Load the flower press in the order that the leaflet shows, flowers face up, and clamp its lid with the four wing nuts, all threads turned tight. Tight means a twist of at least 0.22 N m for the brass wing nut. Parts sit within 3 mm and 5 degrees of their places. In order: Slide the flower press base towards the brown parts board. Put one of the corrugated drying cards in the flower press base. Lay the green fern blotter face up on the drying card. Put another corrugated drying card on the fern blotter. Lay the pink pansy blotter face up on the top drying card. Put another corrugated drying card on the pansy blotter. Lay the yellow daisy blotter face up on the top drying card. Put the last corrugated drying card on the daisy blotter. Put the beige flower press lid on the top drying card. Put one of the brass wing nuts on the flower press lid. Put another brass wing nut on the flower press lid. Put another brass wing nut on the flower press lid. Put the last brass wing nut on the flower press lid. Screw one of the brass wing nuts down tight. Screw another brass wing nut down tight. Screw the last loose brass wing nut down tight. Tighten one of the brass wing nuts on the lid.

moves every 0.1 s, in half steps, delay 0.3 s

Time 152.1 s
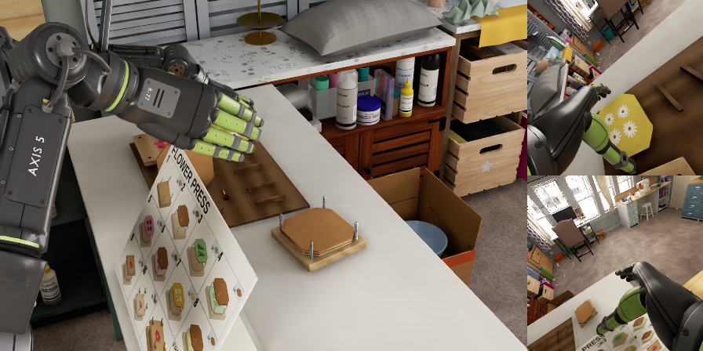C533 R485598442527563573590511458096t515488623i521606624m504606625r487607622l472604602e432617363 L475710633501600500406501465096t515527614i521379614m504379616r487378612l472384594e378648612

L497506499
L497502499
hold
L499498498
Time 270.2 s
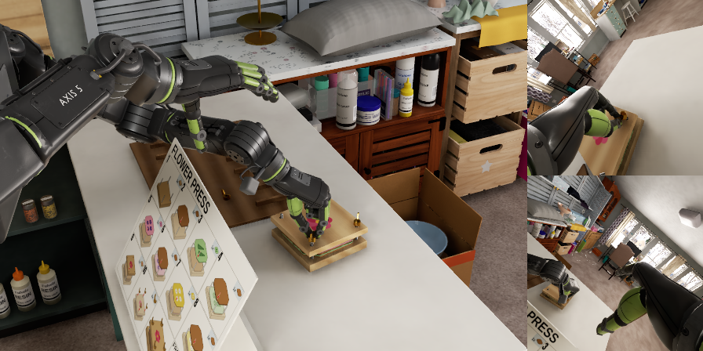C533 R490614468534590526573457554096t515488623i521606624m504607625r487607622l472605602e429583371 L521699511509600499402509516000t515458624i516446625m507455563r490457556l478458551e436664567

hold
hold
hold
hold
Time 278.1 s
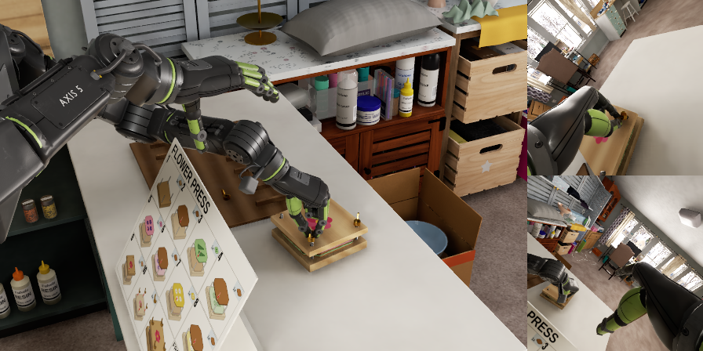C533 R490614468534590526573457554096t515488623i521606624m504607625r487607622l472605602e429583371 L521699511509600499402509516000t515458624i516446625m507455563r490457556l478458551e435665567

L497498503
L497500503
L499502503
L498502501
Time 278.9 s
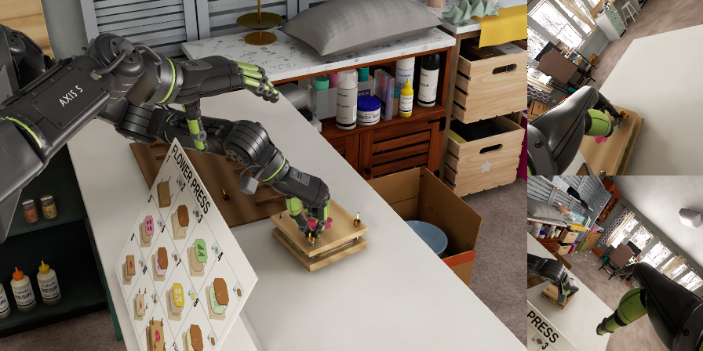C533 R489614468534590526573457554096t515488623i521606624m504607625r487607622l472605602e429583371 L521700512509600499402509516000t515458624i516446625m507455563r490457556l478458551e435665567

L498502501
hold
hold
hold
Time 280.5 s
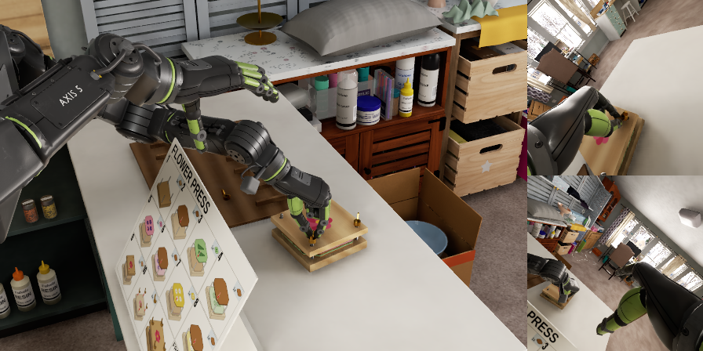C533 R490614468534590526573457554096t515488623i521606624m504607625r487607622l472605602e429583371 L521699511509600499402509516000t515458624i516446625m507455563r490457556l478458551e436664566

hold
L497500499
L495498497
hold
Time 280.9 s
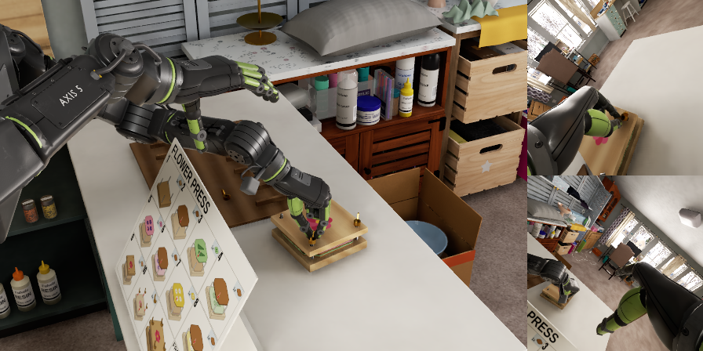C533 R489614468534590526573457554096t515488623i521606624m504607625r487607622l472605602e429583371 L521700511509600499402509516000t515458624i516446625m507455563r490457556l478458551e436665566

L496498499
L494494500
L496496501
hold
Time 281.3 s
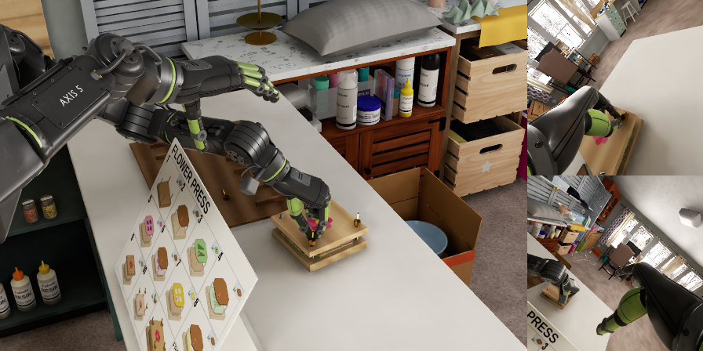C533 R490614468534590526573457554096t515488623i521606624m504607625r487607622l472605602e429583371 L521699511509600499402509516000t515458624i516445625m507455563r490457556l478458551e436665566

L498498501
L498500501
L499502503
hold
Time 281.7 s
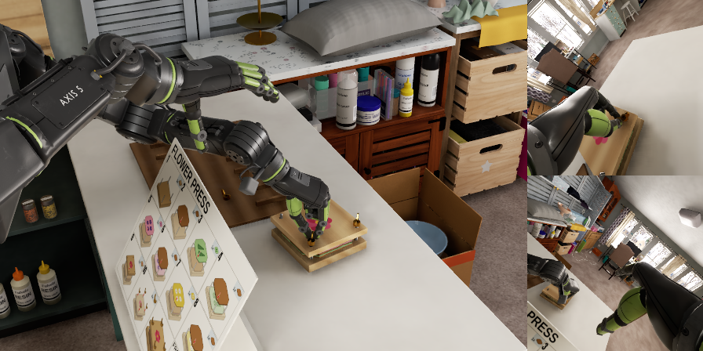C533 R489614468534590526573457553096t515488623i521606624m504607625r487607622l472605602e428583371 L521699511509600499402509516000t515458624i516445625m507455563r490457556l478458551e435665566

L498502501
L498500501
L495498504
hold
L493498504
L495496504
hold
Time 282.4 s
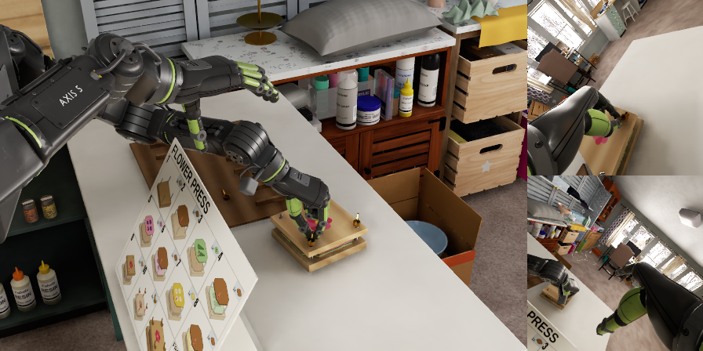C533 R490614468534590526573457554096t515488623i521606624m504607625r487607622l472605602e429583371 L521699511509600499402509516000t515458624i516445625m507455563r490457556l478458551e435665567

L499498504
hold
L499500503
hold
L499502503
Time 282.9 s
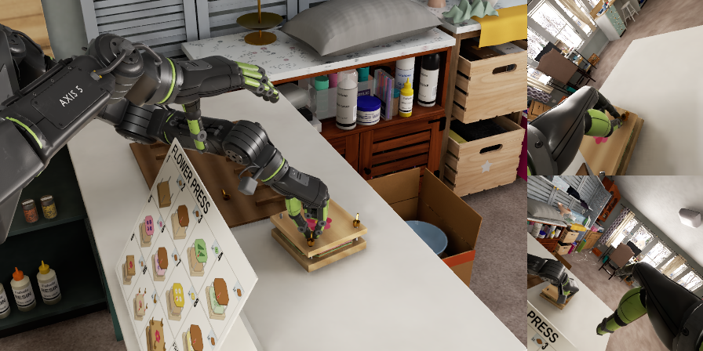C533 R489614468534590526573457553096t515488623i521606624m504607625r487607622l472605602e428583371 L521699511509600499402509516000t516458624i516445625m507455563r490457556l478458551e435665567

L497502505
L497500505
L498498507
L497498505
L499500503
hold
L499502503
Lt501488496i502514495
L498498507
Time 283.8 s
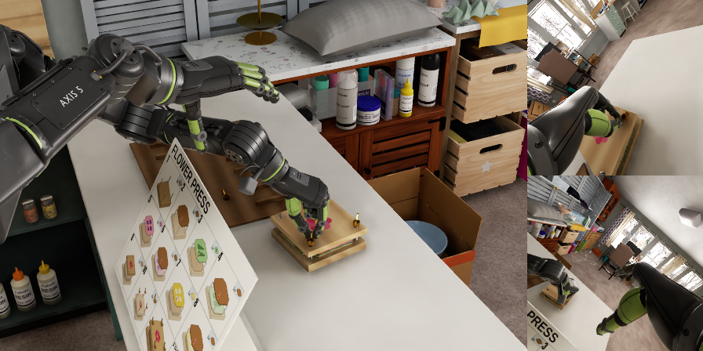C533 R490614468534590526573457553096t515488623i521606624m504607625r487607622l472605602e429583371 L521699511509600499402509516000t516458624i516445625m507455563r490457556l478458551e435665567

L499498504
hold
L499500503
hold
hold
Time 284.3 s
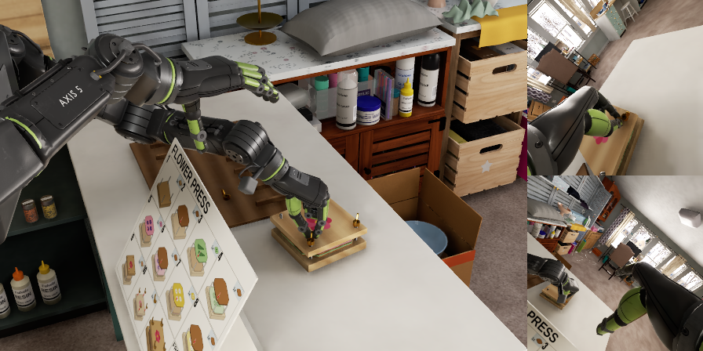C533 R490614468534590526573457553096t515488623i521606624m504607625r487607622l472605602e429583371 L521699511509600499402509516000t515459624i516446625m507455563r490457556l478458551e435665567

hold
L500498506
L499496504
L499498503
L499500503
hold
L499502503
hold
L499498504
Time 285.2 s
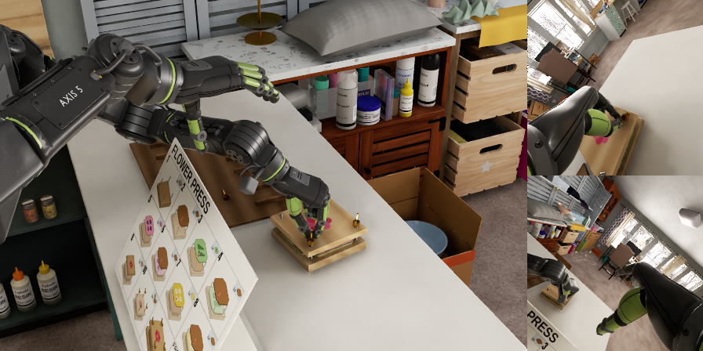C533 R489614468534590526573457553096t515488623i521606624m504607625r487607622l472605602e429583371 L521699511509600499402509516000t516459625i516446625m507455563r490457556l478458551e435665567

hold
L499498503
L499500503
hold
L498502501
L501500502
L501498504
L499498503
hold
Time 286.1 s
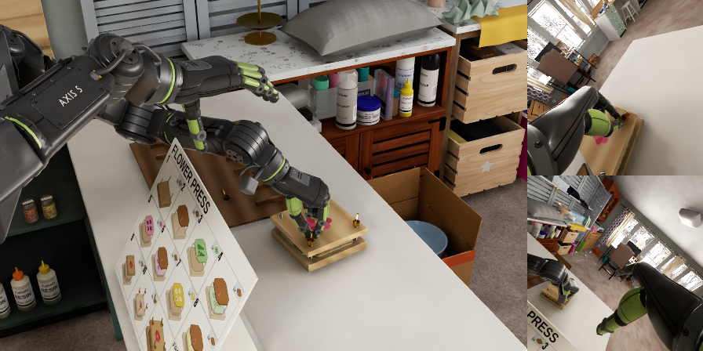C533 R489614468534590526573457554096t515488623i521606624m504607625r487607622l472605602e429583371 L521699511509600499402509516000t515459625i516447625m507455563r490457556l478458551e435665566

hold
L499500503
hold
L501498502
hold
L498498501
hold
L498500501
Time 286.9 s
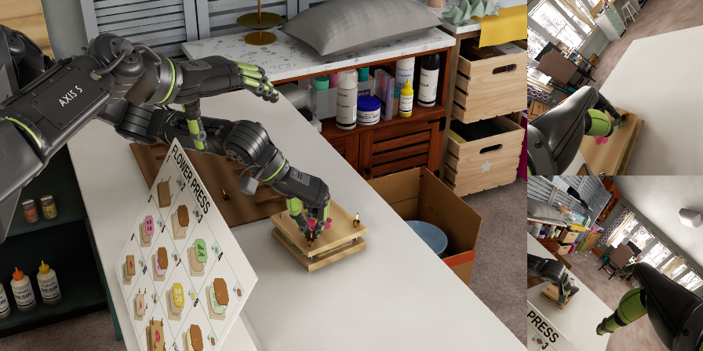C533 R489614468534590526573457553096t515488623i521606624m504607625r487607622l472605602e429583371 L521699511509600499402509516000t515460625i516447625m507455563r490457556l478458551e435665566

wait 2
L500498500
L503498501
L503496501
L499494498
L497494499
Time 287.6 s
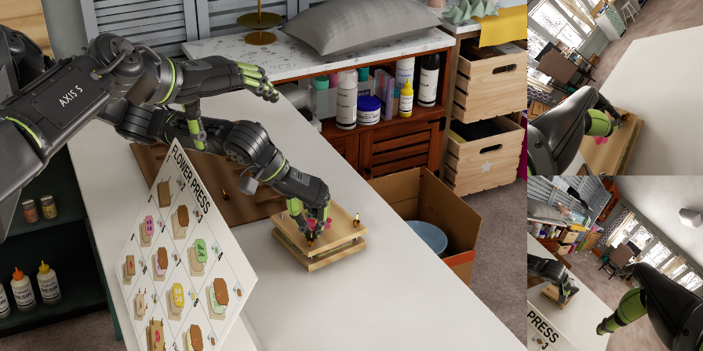C533 R489614468534590526573457554096t515488623i521606624m504607625r487607622l472605602e429583371 L521699511508600499402509516000t515459625i516447625m507455563r490457556l478458551e436665566

L497496499
L498498501t502485494i502512495
L498500501
L498502501
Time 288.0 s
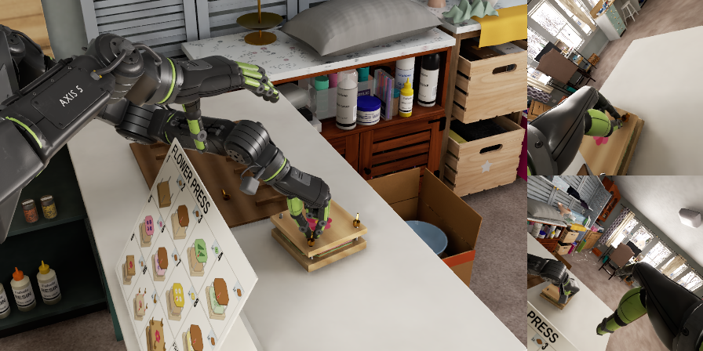C533 R490614468534590526573457554096t515488623i521606624m504607625r487607622l472605602e429583371 L521699511508600499402508516000t515460625i516447625m507455563r490457556l478458551e436665566

hold
L498502501
L500502500
L498500501
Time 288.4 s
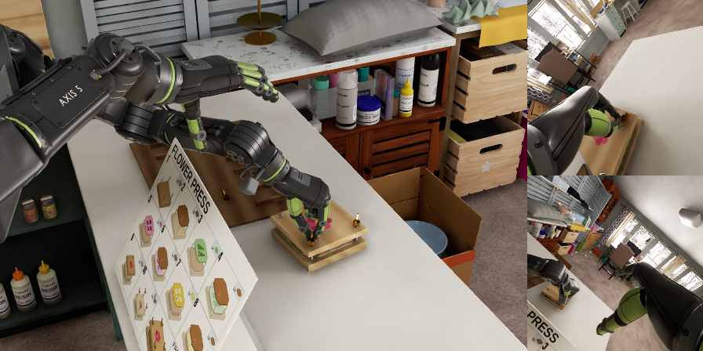C533 R489614468534590526573457554096t515488623i521606624m504607625r487607622l472605602e429583371 L521699511509600499402509516000t515459624i516447625m507455563r490457556l478458551e435665566

L496498499
hold
L496500501
hold
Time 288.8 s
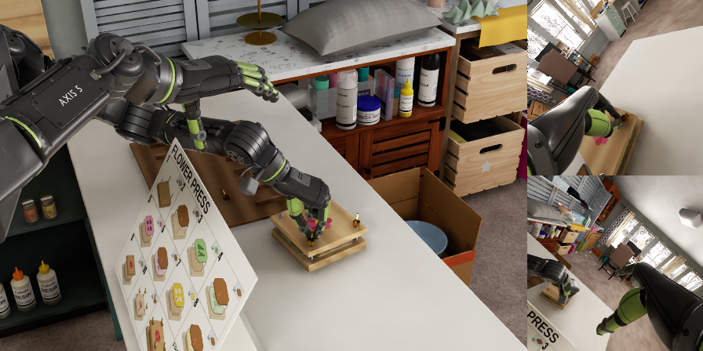C533 R490614468534590526573457554096t515488623i521606624m504607625r487607622l472605602e429583371 L521699511509600499402509516000t514459624i516446625m507455563r490457556l478458551e435665566

L496502501t503487495
hold
L494498502
hold
L497500503
L499500503
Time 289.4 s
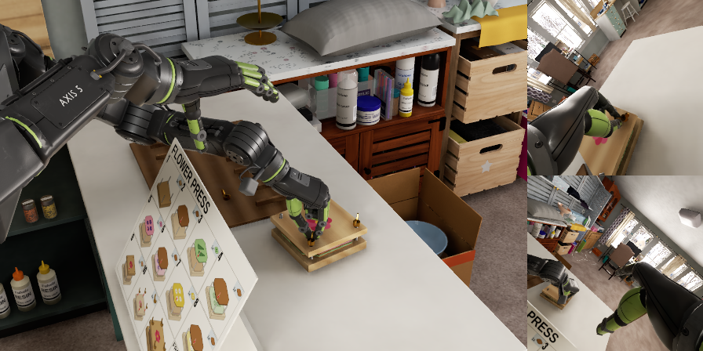C533 R489614468534590526573457554096t515488623i521606624m504607625r487607622l472605602e429583371 L521699511509600499402509516000t514458624i516446625m507455563r490457556l478458551e435665566

hold
L498502501
L497500503
L495498504
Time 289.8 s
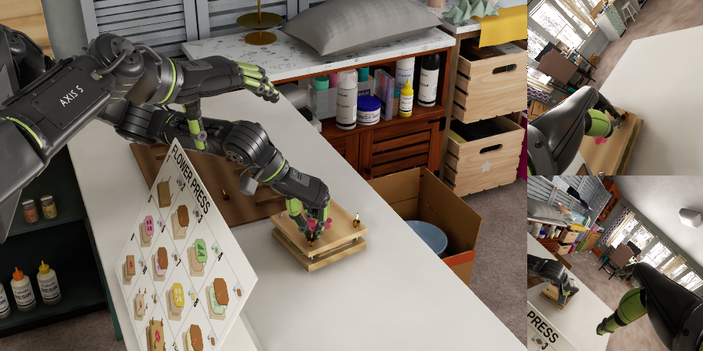C533 R489614468534590526573457553096t515488623i521606624m504607625r487607622l472605602e428583371 L521700511509600499402509516000t515458624i516446625m507455563r490457556l478458551e435665566

hold
L497500503
L499500503
L499502503
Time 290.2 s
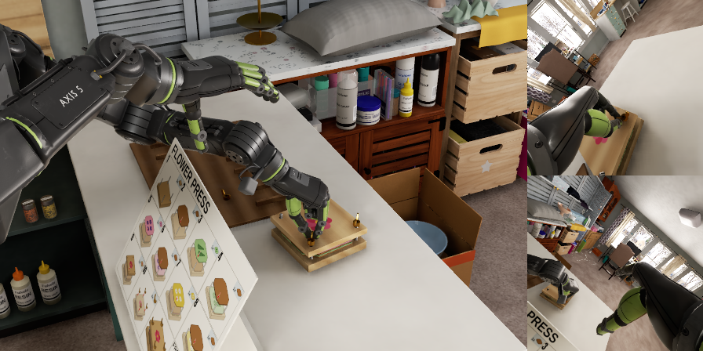C533 R490614468534590526573457553096t515488623i521606624m504607625r487607622l472605602e429583371 L521699511509600499402509516000t515458624i516445625m507455563r490457556l478458551e435665567

hold
L496500506
L497498505
hold
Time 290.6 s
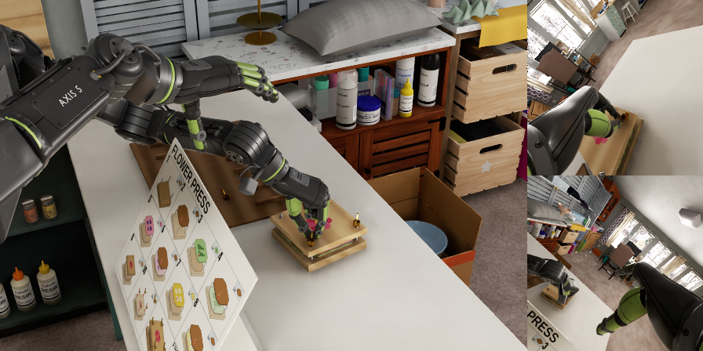C533 R489614468534590526573457553096t515488623i521606624m504607625r487607622l472605602e428583371 L521700511509600499402509516000t515458624i516445625m507455563r490457556l478458551e435665566

L499500503
hold
hold
hold
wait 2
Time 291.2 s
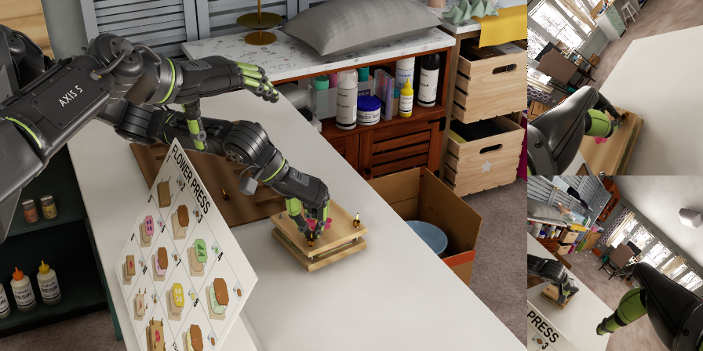C533 R490614468534590526573457554096t515488623i521606624m504607625r487607622l472605602e429583371 L521700511509600499402509516000t515458624i517446625m507455563r490457556l478458551e435665566

hold
hold
Lt502488496i503514494
hold
hold
L499500503
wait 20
Lt501491497i500509496
Lt501497499i500503499
Lt500501500i500499500
Lt500504500i501497500
Lt500507500i500495500m500500501
Lt500512500i499489500m500501505r500501502l500500503
Lt499509500i498492500m500500506r500502506l501502505
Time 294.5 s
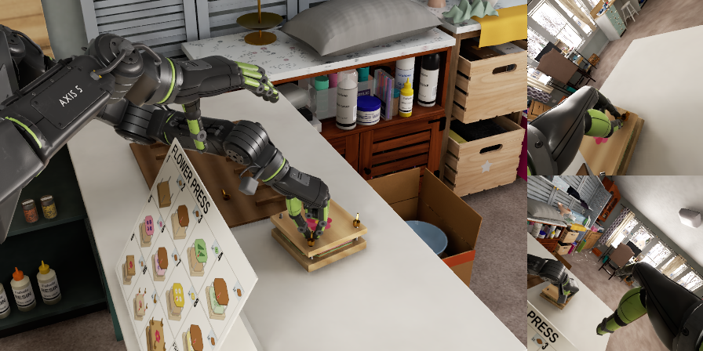C533 R490614468534590526573457554096t515488623i521606624m504607625r487607622l472605602e429583371 L521700511509600499402509516000t516461624i518444625m507455563r490457556l478458551e435665566

Lt499505500i498496500m500500506r500501504l501503505
L498498501m500500505r500503504l501502504
Lm500501504r500502503l500500503
L498496501m500501504r500501503l500500502
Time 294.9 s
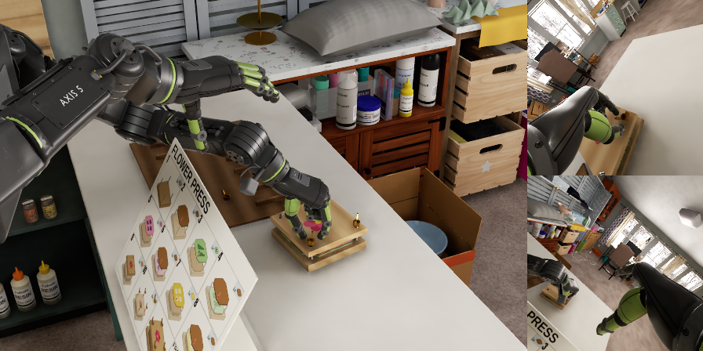C533 R490614468534590526573457554096t515488623i521606624m504607625r487607622l472605602e429583371 L521700511509600499402509516011t515471624i516435625m507455570r490459561l479460556e435665566

L498486501m499500502r500500502l500500502
L498476501m499500501r500500502
L499472503
L495474504r500499501
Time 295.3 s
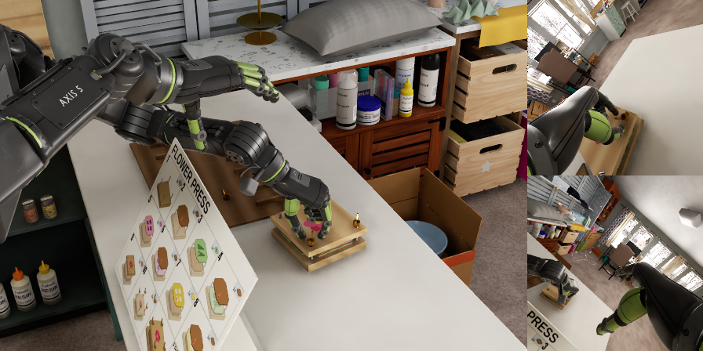C533 R490614468534590526573457554096t515488623i521606624m504607625r487607622l472605602e429583371 L521699511509600499402509516010t515471624i516435625m506456574r490461564l479461559e435665566

L491480511500498500500r500499501
L486486522500494500500
L476488542499490498500
L463488559499486498500
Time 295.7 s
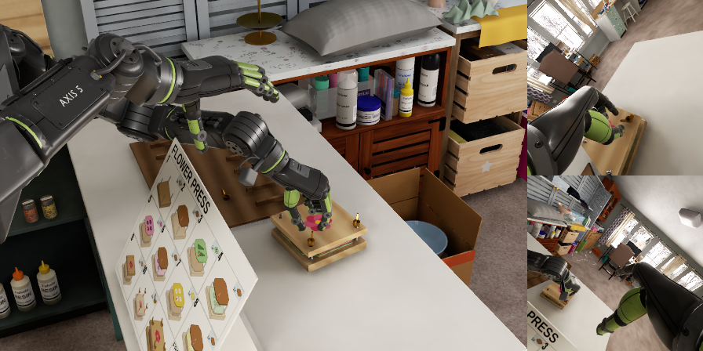C533 R490614468534590526573457553096t515488623i521606624m504607625r487607622l472605602e429583371 L520694512509600499402509515010t515471624i516435625m506456574r490460566l479461559e436664568

L451490574500480500500
L447492579500476500500
L445494582500476500500
L443496582500474500500e447500556
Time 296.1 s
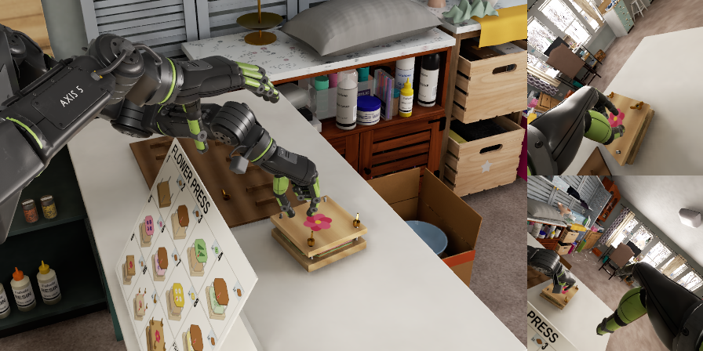C533 R490614468534590526573457554096t515488623i521606624m504607625r487607622l472605602e428583371 L513692524510600500401510505010t515471624i516435625m506456574r490460566l479461559e429666576

L440498579500472500500e445498555
L438498578499472498500
L435500575500472500500
L434498573500470500500
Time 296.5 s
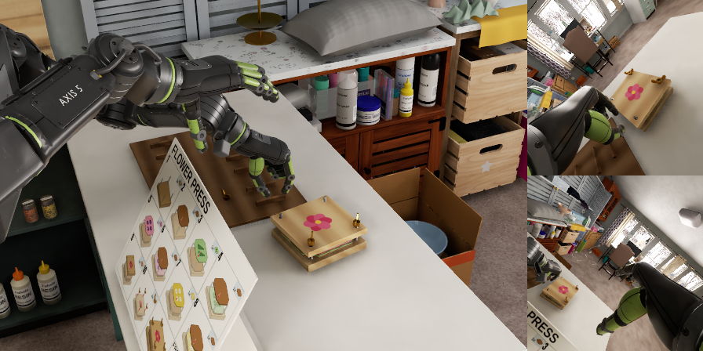C533 R490614468534590526573457554096t515488623i521606624m504607625r487607622l472605602e429583371 L501691541510599502402511485010t515471624i516435625m506456574r490460566l479461559e417666588

L431498570502468499500
L429502564502468499500
L434512554502470499500
L445524542500474500500
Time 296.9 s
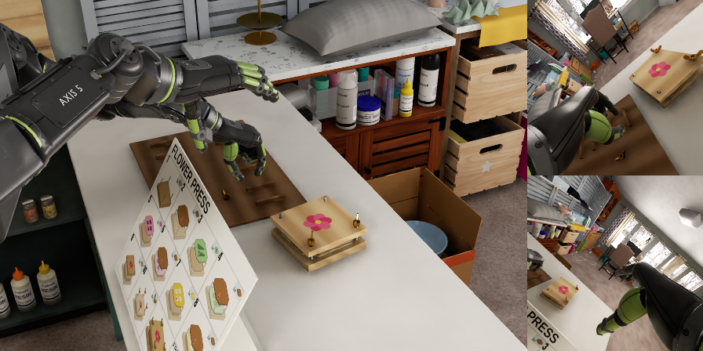C533 R489614468534590526573457554096t515488623i521606624m504607625r487607622l472605602e429583371 L487692557511599504408512464010t515471624i516435625m506456574r490460566l479461559e404665598

L461540528500482500500
L478548516500488500500
L489542506e487506498
L496530499
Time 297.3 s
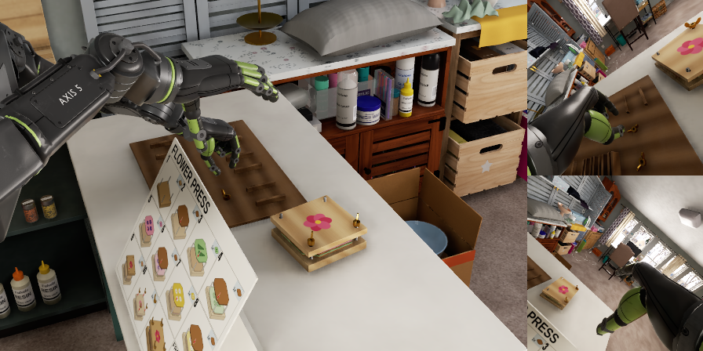C533 R489614468534590526573457554096t515488623i521606624m504607625r487607622l472605602e429583371 L476697567511599506416512447010t515471624i516435625m506456574r490460566l479461559e393665602

hold
L497502499
hold
hold
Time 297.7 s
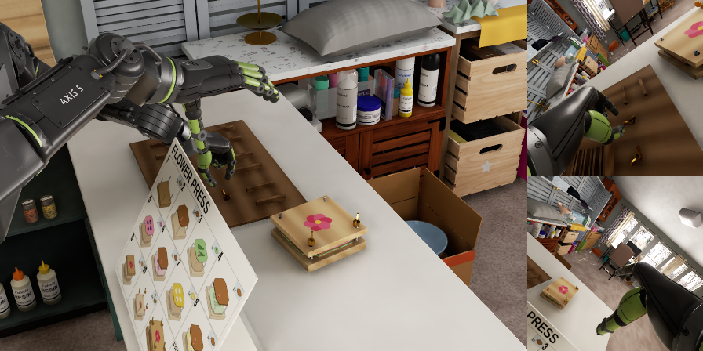C533 R490614468534590526573457554096t515488623i521606624m504607625r487607622l472605602e429583371 L475704568511599506417512445010t515471624i516435625m506456574r490460566l479461559e390666602

L498498501
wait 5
L500506500502498499500t500497499i500502499
L502514499502496499500t501487497i501511497m500500498r500500498l500500499
L502524499501496502500t500496499i500503499m501500500r499500500l500501500
L500530500500494500500t501488497i501511497m500500499r500500498l500500499
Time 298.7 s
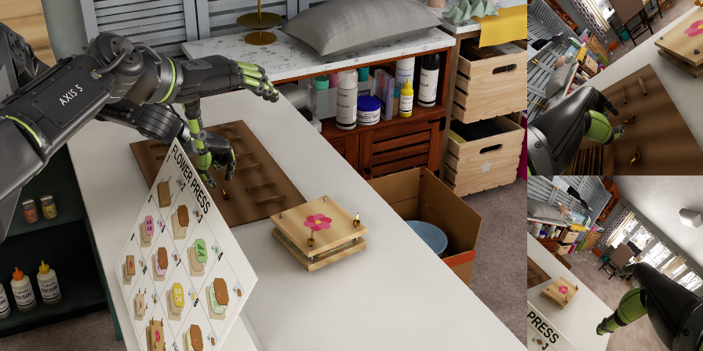C533 R489614468534590526573457554096t515488623i521606624m504607625r487607622l472605602e429583371 L475705568511599507418513444008t515470624i516437625m506456574r490460566l479461559e390666601

L500524500500496500500t499505502i499496502m500500502r500500501l500500501
L500512500t500496499i500503499m499500500r500499500l501500500
L500504500t501492498i501507498m500500497r500500497l501500497
L497500499t500504501i499496501m500500501r500500501l500500501
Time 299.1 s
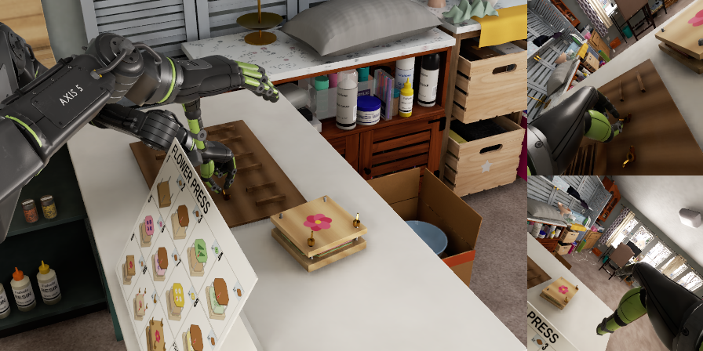C533 R490614468534590526573457554096t515488623i521606624m504607625r487607622l472605602e429583371 L475710568510599507420512442000t516461622i516444623m506456573r490460565l478461559e390669599

Lt500508502i499493503l500500501
Lt499510503i498492503m500500502r500500502
Lt500504501i500497501r500500501
hold
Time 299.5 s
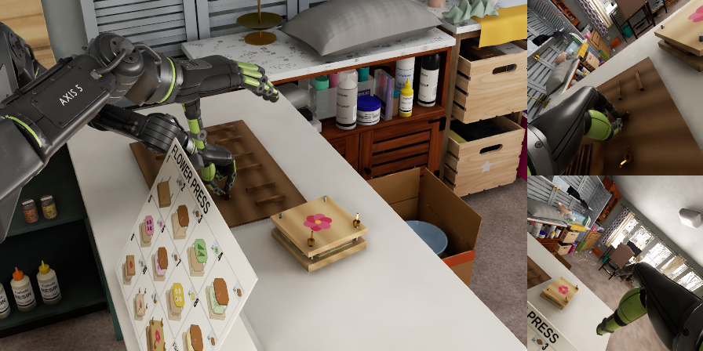C533 R489614468534590526573457554096t515488623i521606624m504607625r487607622l472605602e429583371 L475711568510599507420512442003t515466624i516439625m506456574r490460566l479461559e390669599

Li500501499
Lt500499500
L499498498
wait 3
L498498501t500494500i500503501
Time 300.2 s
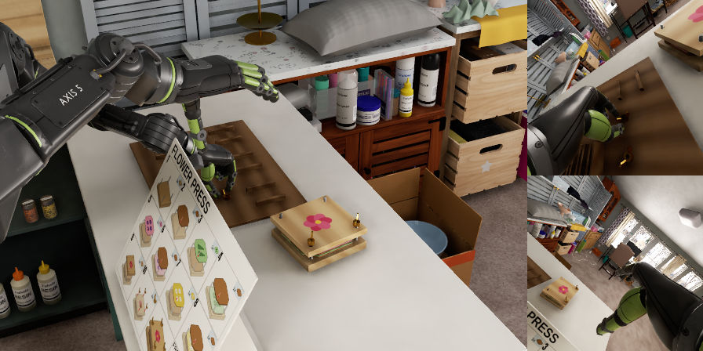C533 R490614468534590526573457554096t515488623i521606624m504607625r487607622l472605602e429583371 L475711568510599508420512442005t515468625i515439625m506456574r490460566l479461559e390669599

L496498501
Lt500494500i501505500
Lt500494500i501507500
Lt500494500i501506500
Lt500497499
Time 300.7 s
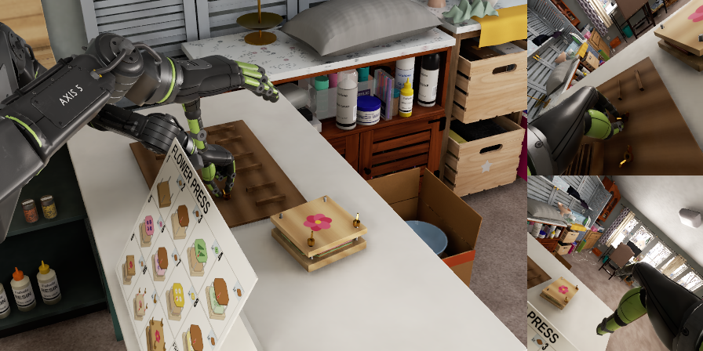C533 R490614468534590526573457554096t515488623i521606624m504607625r487607622l472605602e429583371 L475711568510599507420512442000t515462625i516442626m506456574r490460566l479461559e390669599

Lt500493497i501507497m500500499r500500499
Lt501488495i502512495m500500497r500500497l500500497
Lt502484494i503514494l501500497
Lm500500497r500500497
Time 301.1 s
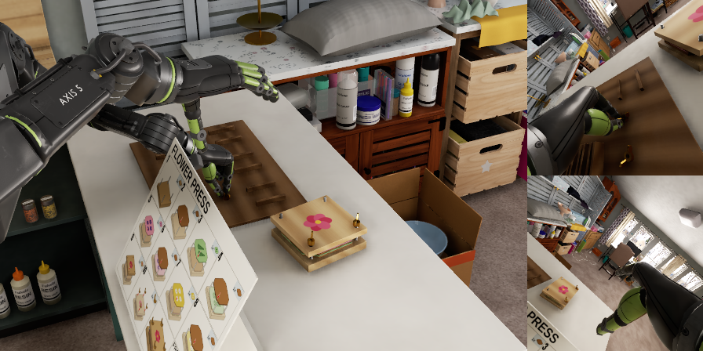C533 R490614468534590526573457554096t515488623i521606624m504607625r487607622l472605602e429583371 L475711568510599507420512442000t515460625i516446626m506456573r490460566l479461559e390669599

Li502514494m500500497r500500497l501499498
L500488500i500515494m500500497r500500497l500500498
L502474499m500500497r500500497l500500498
L506450498499502498500t503486495i502514494m500500497r500500497l500500498
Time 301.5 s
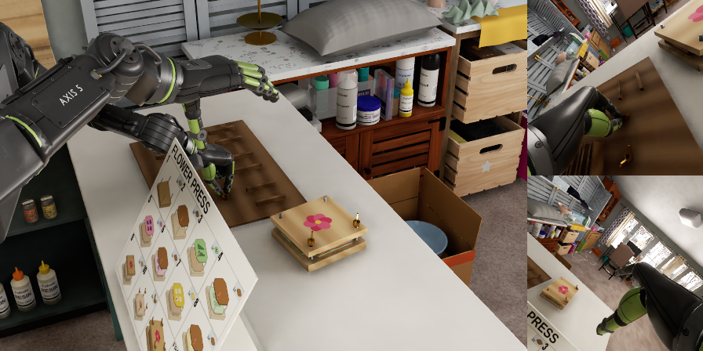C533 R490614468534590526573457554096t515488623i521606624m504607625r487607622l472605602e429583371 L475711568510599507420512442000t515458624i518446626m506456569r490460562l479460556e390669599

L511430496499504498500
L524428490500510500500m500500497r500499498l500499498e536480507
L539436485501516502500
L558454478500524500500
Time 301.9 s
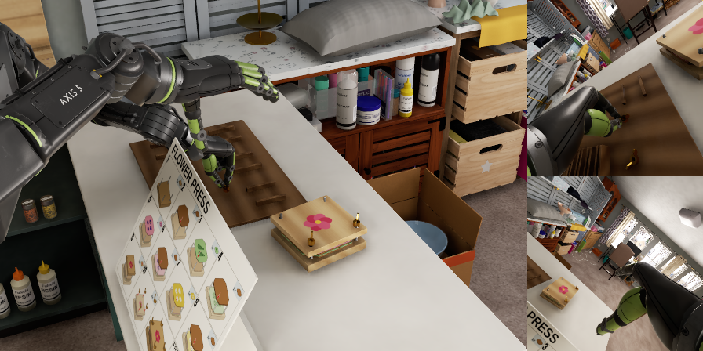C533 R489614468534590526573457554096t515488623i521606624m504607625r487607622l472605602e429583371 L477702568511599507419513443000t515458624i517446626m506456566r490460559l479460553e393667600

L577474472500532500500m500499498r499499499l500499499
L587488469500536500500
L590494467499538498500
L592498467499538498500t504486495r500499499
